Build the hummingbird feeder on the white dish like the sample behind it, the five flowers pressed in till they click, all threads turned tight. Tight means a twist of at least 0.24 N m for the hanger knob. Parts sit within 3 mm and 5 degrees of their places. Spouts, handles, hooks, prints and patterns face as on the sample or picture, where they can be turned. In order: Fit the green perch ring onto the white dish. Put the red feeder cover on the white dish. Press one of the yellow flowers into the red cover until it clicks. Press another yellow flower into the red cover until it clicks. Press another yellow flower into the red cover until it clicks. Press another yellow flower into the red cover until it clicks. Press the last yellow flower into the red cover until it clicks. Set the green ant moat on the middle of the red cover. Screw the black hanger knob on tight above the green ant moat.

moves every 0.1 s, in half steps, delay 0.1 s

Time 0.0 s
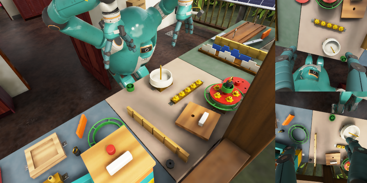C545 R474590389500600500566500575126t500425646i512574647m488574647e410556419 L545596432500600499435499424126t500575645i512426647m488426647e573555499

hold
B500499495
B500495483
B499490467
B499486451
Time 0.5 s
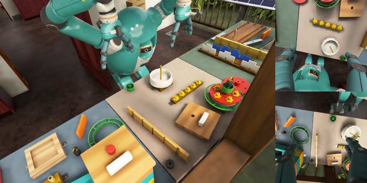C545 R467589389500600500569500572126t500425646i512574647m488574647e404556421 L540596427500600499432499427126t500575645i512426647m488426647e571555493

B498483439
B498481433
B498480431
B498481433
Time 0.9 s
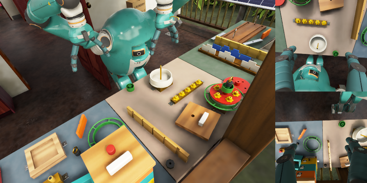C545 R436590387500600500582500557126t500425646i512574647m488574647e381556432 L515596411500600499419499442126t500575645i512426647m488426647e558555470

B498484442
B498487452
B499491467
B500495484
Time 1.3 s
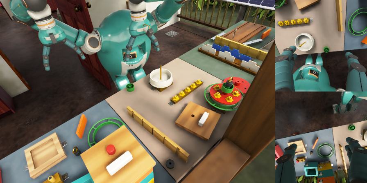C545 R412590391500600500589500545126t500425646i512574647m488574647e365556443 L494596403500600499411500454126t500575645i512426647m488426647e545555455

hold
hold
hold
hold
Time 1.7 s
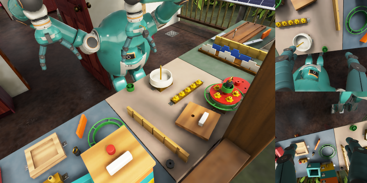C545 R412590391500600500590500544126t500425646i512574647m488574647e364556443 L493596403500600499411499455126t500575645i512426647m488426647e545555454

hold
hold
hold
hold
R498500498
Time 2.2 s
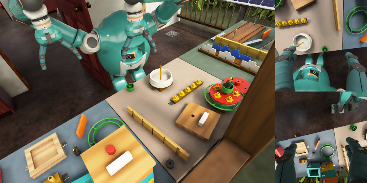C545 R412590391500600500590500544126t500425646i512574647m488574647e364556444 L493596403500600499411499455126t500575645i512426647m488426647e545555454

R495504493500504498500
R490510485501508494500
R487516474501510488500e480528482
R482526464502514486500e475542471
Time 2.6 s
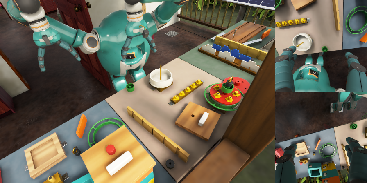C545 R410591388505600500592496540126t500425646i512574647m488574647e362559442 L493596403499600499411499455126t500575645i512426647m488426647e545555454

R481536454504518484500e474548465
R484544446504520484500e476554457
R492554441506520485500e481560450
R503564436510520485500e490564441
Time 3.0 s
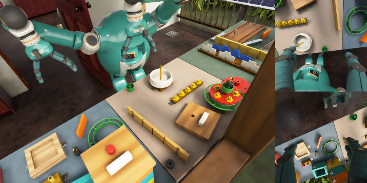C545 R407601377517599502595483526126t500425646i512574647m488574647e357570433 L493596403499600499411499455126t500575645i512426647m488426647e545555454

R517572431509518487500e499566432
R532576431511516491500e512562427
R548578433511514495500e527556422
R561576436510512501500e538550424
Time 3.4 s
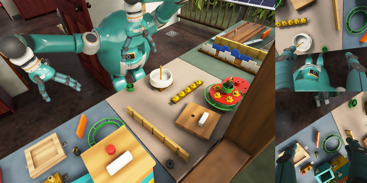C545 R413617362525597508596475512126t500425646i512574647m488574647e359584417 L493596403500600499411499455126t500575645i512426647m488426647e545555454

R575572442508510505500e550536425
R584560449503506508500e562524426
R583552455500504514500e567516435
R581542462496504516500e571506441
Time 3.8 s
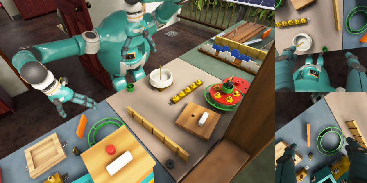C545 R431631351519598511598481506126t500425646i512574647m488574647e373590401 L493596403500600499411499455126t500575645i512426647m488426647e545555454

R576530468494502517500e569496453
R569522471492502517500e566488463
R561514476490502515500e560488470
R548508481489500513500e549488479
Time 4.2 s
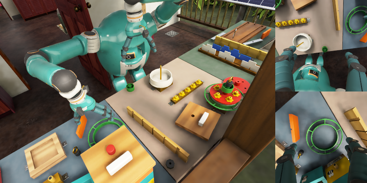C545 R445636345506600506600493505126t500425646i512574647m488574647e387588392 L493596403500600499411499455126t500575645i512426647m488426647e545555454

R538504486491500511500e540486486
R523502490493500507500e527490491
R513498493496500504500e515494496
R504500498498500502500e506494499
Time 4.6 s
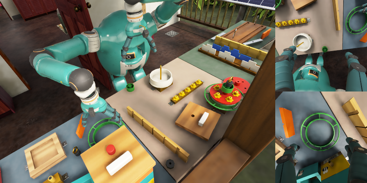C545 R451637342500600500600500506126t500425646i512574647m488574647e394586390 L493596403500600499411499455126t500575645i512426647m488426647e545555454

Re500500500
hold
hold
R500514500 L520506502t500496500i500504500m500504500
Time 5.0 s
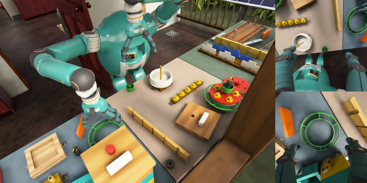C545 R451637342500600500600500506126t500425646i512574647m488574647e394586390 L493596403500600499411499455126t500575645i512426647m488426647e545555454

R502532500 L544514503t500488500i500512500m500512500
R502548500 L572522502t500488500i500512500m500512500
R502552500 L586526503t500490500i500511500m500511500
R500548500 L594532504t500493500i500511500m500511500
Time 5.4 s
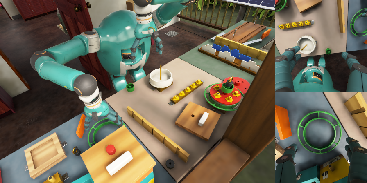C545 R451645342500600500600500506126t500425646i512574647m488574647e393590389 L507600403499600499411499455106t500563646i512439647m488439647e557558457

R500538500 L598532505t500494500i500511500m500511500
R500520500 L600532505t500495500i500511500m500511500e569518534
R500506500 L600532505t500494500i500511500m500511500
L598530507t500493500i500511500m500511500
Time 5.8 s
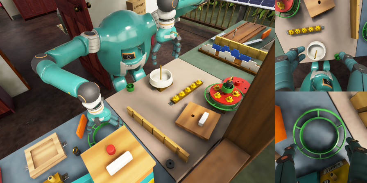C545 R451650342500600500600500506126t500425646i512574647m488574647e393591389 L528607405499600499411499455086t500556646i512452647m488452647e572563464

L596532506t500492500i500511500m500511500
R500500500 L596532504t500491500i500512500m500512500
L598532505t500491500i500512500m500512500
L598530505t500491500i500512500m500512500e540520537
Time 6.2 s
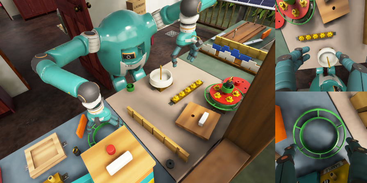C545 R451651342500600500600500506126t500425646i512574647m488574647e393591389 L549614406499600499411499455063t500546646i512466647m488466647e583569472

L600530505t500491500i500506500m500506500e535516534
L598530505t500489500i500506500m500506500
L598532505t500488500
L598534505t500498499i500502499m500502499
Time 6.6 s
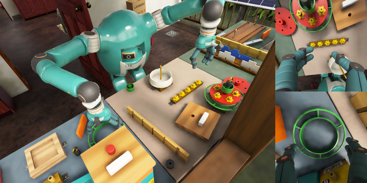C545 R451650342500600500600500506126t500425646i512574647m488574647e393591389 L570621407499600499411499455043t500533646i512474647m488474647e591573479

L598532505t500491498i500508498m500508498
L598530505t500495500i500501500m500501500
L596530504t500491498i500505499m500505499
L598532505t500483495i500511497m500511497
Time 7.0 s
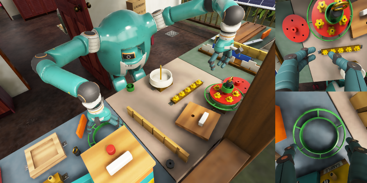C545 R451651342500600500600500506126t500425646i512574647m488574647e393591389 L592627408499600499411499455031t500526645i512477646m488477646e595579483

L596532502t500500501i500498500m500498500
L598532505t500505502e505514494
L596534504i500492502m500492502
L582546503500500498500
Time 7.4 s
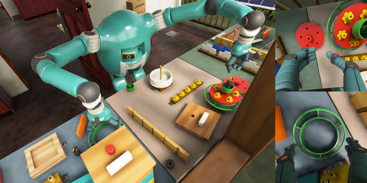C545 R451651342500600500600500506126t500425646i512574647m488574647e393591389 L613634409500600499411499455031t500525645i512477646m488477646e596583482

L564562503t500501500
L536562502
L514550500500500500500
L502530500
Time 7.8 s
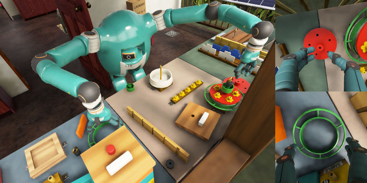C545 R451650342500600500600500506126t500425646i512574647m488574647e393591389 L622647410500600500411500455033t500526645i512476646m488476646e597589481

hold
hold
hold
R495520506500502500500
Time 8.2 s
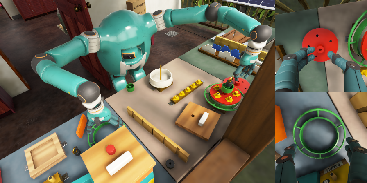C545 R451650342500600500600500506126t500425646i512574647m488574647e393591389 L622648410500600500411500455033t500526645i512476646m488476646e598590481

R491538511498504500500
R491540509e487504505
R496530504
R500520502
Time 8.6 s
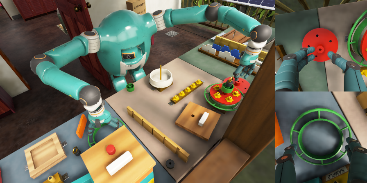C545 R450658344500600499600500504126t500425646i512574647m488574647e391593389 L622648410500600500411500455033t500526645i512476646m488476646e598590481

R500516502
R500508500
hold
hold
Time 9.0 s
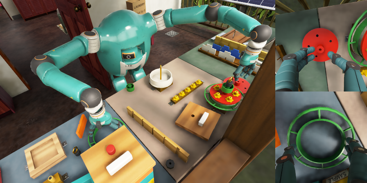C545 R450660344500600499600500504126t500424645i512574647m488574647e391593389 L622648410500600500411500455033t500526645i512476646m488476646e598590481

R500504500i500496500m500496500
R500506500i500495500m500495500
R500506500i500497500m500499500
Rt500506502i500499501m500499501
Rt500510504i500498502m500497502
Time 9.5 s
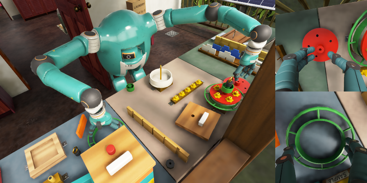C545 R450660344500600499600500504126t500423645i512571646m488572646e391594389 L622648410500600500411500455033t500526645i512476646m488476646e598590481

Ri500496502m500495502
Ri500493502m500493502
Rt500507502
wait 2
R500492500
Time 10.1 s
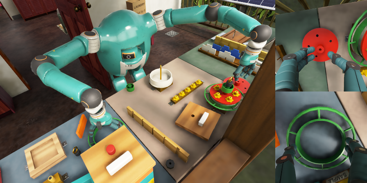C545 R450661344500600499600500504126t500425645i512572646m488572647e391594389 L622648410500600500411500455033t500526645i512476646m488476646e598590481

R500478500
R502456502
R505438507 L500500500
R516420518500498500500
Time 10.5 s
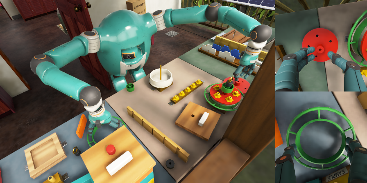C545 R450654344500600499600500504126t500427646i512571647m488571647e390591390 L622648410500600500411500455033t500526645i512476646m488476646e598590481

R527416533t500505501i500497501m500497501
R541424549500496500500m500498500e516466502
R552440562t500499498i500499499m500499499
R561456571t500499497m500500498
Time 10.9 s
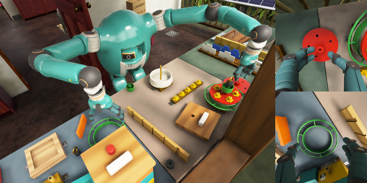C545 R457638352500600499600500506114t500434648i512566648m488566648e393585391 L622648410500600500411500455033t500526645i512476646m488476646e598590481

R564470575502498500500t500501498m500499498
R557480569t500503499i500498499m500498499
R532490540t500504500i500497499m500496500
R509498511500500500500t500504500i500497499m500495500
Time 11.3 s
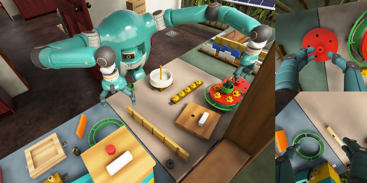C545 R469631367500600499600500507111t500436646i512564647m488564647e398582389 L622648410500600500411500455033t500526645i512476646m488476646e598590481

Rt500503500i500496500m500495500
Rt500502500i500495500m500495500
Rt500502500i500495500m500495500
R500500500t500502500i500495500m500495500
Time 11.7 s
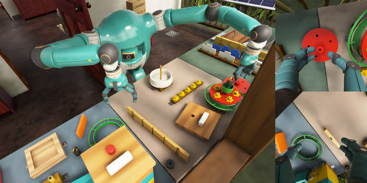C545 R469631368500600499600500507101t500440646i512558647m488557647e398582389 L622648410500600500411500455033t500526645i512476646m488476646e597590481

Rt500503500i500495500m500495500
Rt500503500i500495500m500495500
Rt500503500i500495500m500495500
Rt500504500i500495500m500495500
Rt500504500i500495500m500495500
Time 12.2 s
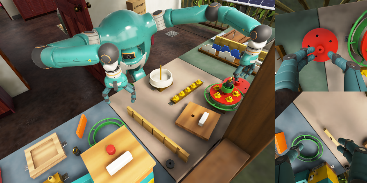C545 R469631368500600499600500507090t500444646i512551647m488550646e398582389 L622648410500600500411500455033t500526645i512476646m488476646e598590481

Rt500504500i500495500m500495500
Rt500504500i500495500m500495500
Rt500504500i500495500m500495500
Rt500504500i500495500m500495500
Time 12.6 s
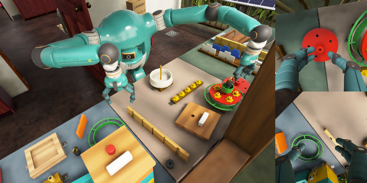C545 R469631368500600499600500507079t500449646i512545646m488544646e398582389 L622648410500600500411500455033t500526645i512476646m488476646e598590481

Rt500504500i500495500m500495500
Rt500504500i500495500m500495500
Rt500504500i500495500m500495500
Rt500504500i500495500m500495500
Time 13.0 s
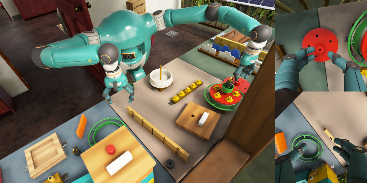C545 R469631368500600499600500507069t500453646i512540646m488539646e398582389 L622648410500600500411500455033t500526645i512476646m488476646e598590481

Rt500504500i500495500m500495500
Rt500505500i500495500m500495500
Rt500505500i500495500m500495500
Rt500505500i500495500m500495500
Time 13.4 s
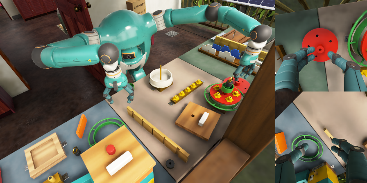C545 R469631368500600499600500507058t500459646i512534647m488533646e398582389 L622648410500600500411500455033t500526645i512476646m488476646e597590481

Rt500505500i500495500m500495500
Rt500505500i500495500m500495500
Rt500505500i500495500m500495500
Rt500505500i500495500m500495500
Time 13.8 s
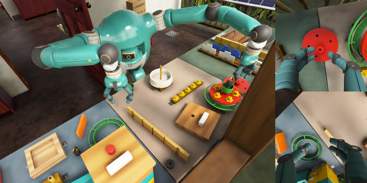C545 R469631368500600499600500507047t500464646i512529647m488528647e398582389 L622648410500600500411500455033t500526645i512476646m488476646e597590481

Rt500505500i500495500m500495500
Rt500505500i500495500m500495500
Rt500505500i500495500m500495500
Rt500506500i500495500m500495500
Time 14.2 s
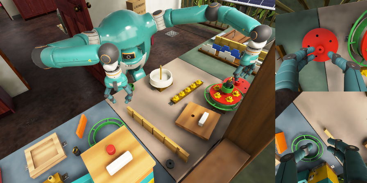C545 R469631368500600499600500507035t500470646i512523647m488522646e398582389 L622648410500600500411500455033t500526645i512476646m488476646e597590481

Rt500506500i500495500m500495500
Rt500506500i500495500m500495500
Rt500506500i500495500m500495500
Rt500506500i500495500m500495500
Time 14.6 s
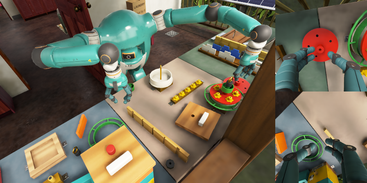C545 R469631368500600499600500507022t500477646i512517647m488516647e398582389 L622648410500600500411500455033t500526645i512476646m488476646e597590481

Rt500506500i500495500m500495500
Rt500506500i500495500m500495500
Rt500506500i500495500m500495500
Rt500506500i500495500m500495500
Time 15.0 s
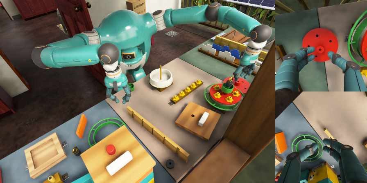C545 R469631368500600499600500507010t500484646i512512647m488511647e398582389 L622648410500600500411500455033t500526645i512476646m488476646e597590481

Rt500506500i500495500m500495500
Rt500506500i500495500m500495500
R495504491t500492500i500510500m500511500
R482510478500498500500t500482500i500520500m500521500
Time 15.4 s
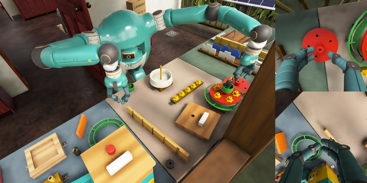C545 R469632367500600499600500507002t500489646i512508647m488507647e398583389 L622648410500600500411500455033t500526645i512476646m488476646e597590481

R466520460t500474500i500527500m500525500
R456526443500496500500t500472500i500529500m500529500
R449532434500496500500t500472500i500529500m500530500
R443534429500496500500t500472499i500529499m500530499
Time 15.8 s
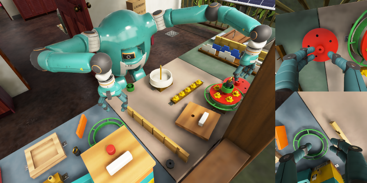C545 R460637356500600500600500510066t500457646i512541647m488540647e394586390 L622648410500600500411500455033t500526645i512476646m488476646e598590481

R447544434500494500500t500472499i500528499m500529499
R458560445498494500500t500477499i500520500m500520500e488518501
R474564465498496500500t500484499i500513500m500513500
R488556485t500493500i500508500m500508500
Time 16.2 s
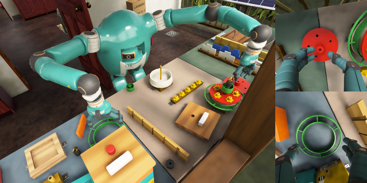C545 R451649344500600499599500513126t500427645i512570647m488569647e391590390 L622648410500600500411500455033t500526645i512476646m488476646e598590481

R496540498t500498500
hold
R502504500
hold
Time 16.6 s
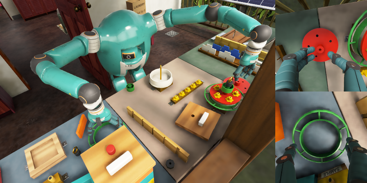C545 R451654344500600499599500514126t500425645i512574647m488574647e391592389 L622648410500600500411500455033t500526645i512476646m488476646e598590481

R500500500
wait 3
R500512500
R498524500
R498526502
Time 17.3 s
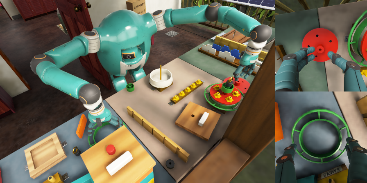C545 R451656344500600499599500513126t500425645i512574647m488574647e391593389 L622648410500600500411500455033t500526645i512476646m488476646e598590481

R498518500500498500500
R500512500
R500510500
R500506500
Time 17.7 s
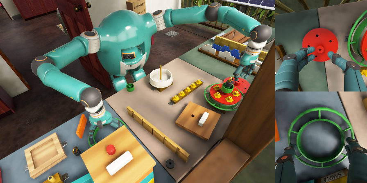C545 R450659344500600499599500514126t500424645i512574647m488574647e391594389 L622648410500600500411500455033t500526645i512476646m488476646e597590481

hold
hold
R500504500
R500506500
hold
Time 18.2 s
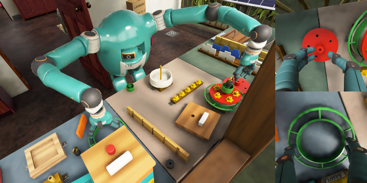C545 R450660344500600499599500514126t500424645i512574647m488574647e391595389 L622648410500600500411500455033t500526645i512476646m488476646e598590481

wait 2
Ri500495500m500495500
R500502500
Ri500499500m500499500
Rt500506503i500500501m500500501
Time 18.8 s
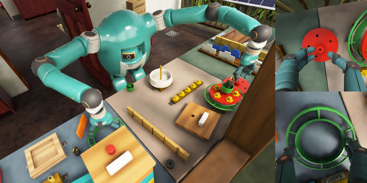C545 R450661344500600499599500514126t500423645i512572647m488572647e391595389 L622648410500600500411500455033t500526645i512476646m488476646e598590481

Rt500511504i500497502m500497502
Rt500509503i500495502m500495502
Rt500507502i500494502m500494502
Ri500493502m500493502
hold
Ri500494502m500494502
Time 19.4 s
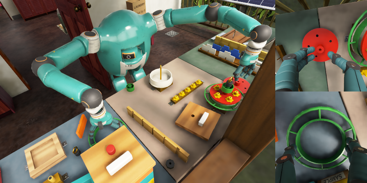C545 R450661344500600499599500514126t500425645i512572647m488572647e391595389 L622648410500600500411500455033t500526645i512476646m488476646e597590481

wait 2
R500490500
R500478500
R504456502
R505440507
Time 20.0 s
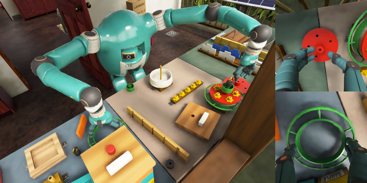C545 R451656344500600499599500514126t500425645i512572647m488572647e391593389 L622648410500600500411500455033t500526645i512476646m488476646e597590481

R516422518e506468505
R527414533e512462503
R541422549
R552438562
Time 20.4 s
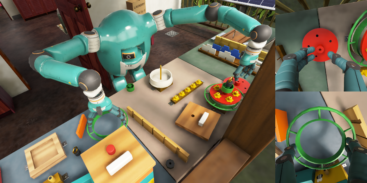C545 R456639351501600499599500514126t500425645i512572647m488572647e392587390 L622648410500600500411500455033t500526645i512476646m488476646e597590481

R559458571
R564470577
R566478580
R566480578e543480493
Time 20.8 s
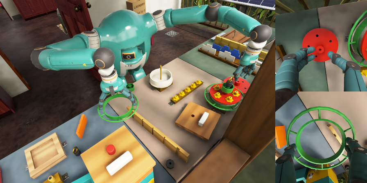C545 R469631367500600499599500514126t500425645i512572647m488572647e398583389 L622648410500600500411500455033t500526645i512476646m488476646e597590481

R566480580e545476495
R564478579
R564480577
R566480578
